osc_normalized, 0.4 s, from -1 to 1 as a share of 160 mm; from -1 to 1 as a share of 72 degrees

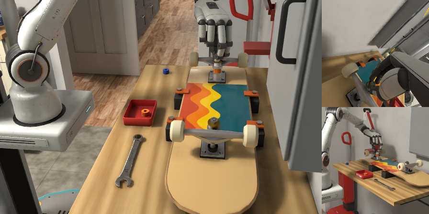R 644 194 140, 1 -26 -97, 41 -88 24, 12, tips 22 50 177, 34 82 178, 9 83 178, -14 57 93, -30 56 84. Base. Camera 647 -903 573, -16 85 -50, 99 16 -4

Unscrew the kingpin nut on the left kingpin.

[-0.002, -0.010, -0.002, 0.007, 0.098, 0.463, 1.00, 0.013, 0.104, -0.044, -0.011, -0.051, -0.018, -0.006, -0.051, -0.029, 0.001, -0.001, -0.035, 0.007, 0.005, -0.042, 0.000, 0.000, 0.000]
